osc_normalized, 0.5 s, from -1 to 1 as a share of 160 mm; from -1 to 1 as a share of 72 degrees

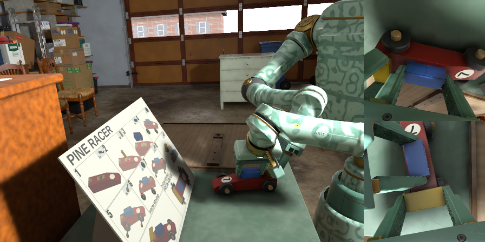R 458 16 794, 46 -14 -88, -32 -95 -2, 55. L 518 2 793, -15 -52 -84, 95 -32 2, 54. Base. Camera 939 605 1175, -34 -89 -30, -93 37 -6

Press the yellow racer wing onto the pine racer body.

[-0.002, 0.000, 0.088, 0.000, 0.000, 0.000, 0.19, 0.000, 0.000, 0.000, 0.000, 0.000, 0.000, 0.19, 0.000, 0.000, 0.000]
